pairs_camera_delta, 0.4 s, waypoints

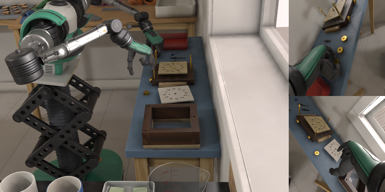R -8 -101 1385, 7 88 47, 94 -22 27, 47, tips 15 4 123, 15 89 124, 7 44 74, -10 40 66, -21 39 59. L 53 -208 1893, 7 88 47, -64 -32 70, 10, tips 18 -29 107, 18 -64 108, 6 -45 65, -10 -42 58, -22 -41 52. Base. Camera 1552, -7 -88 -47

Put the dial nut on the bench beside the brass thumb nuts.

R: position x=+9 y=-1 z=+1 rotation rx=+1.6 ry=+1.8 rz=+1.1 grip=+1 thumb thumb_x=+0 thumb_y=+0 thumb_z=+0 index index_x=+0 index_y=+0 index_z=+0 middle middle_x=+0 middle_y=+1 middle_z=-1 ring ring_x=+0 ring_y=+0 ring_z=+0 little little_x=+0 little_y=+0 little_z=+0 | L: position x=+0 y=-5 z=-5 rotation rx=+0.0 ry=-0.2 rz=-0.1 grip=+11 thumb thumb_x=-1 thumb_y=+9 thumb_z=+1 index index_x=-2 index_y=-10 index_z=+0 middle middle_x=+0 middle_y=+0 middle_z=+3 ring ring_x=+0 ring_y=+0 ring_z=+2 little little_x=+0 little_y=+0 little_z=+2 | base forward=+0 left=+0 turn_left=+0.0
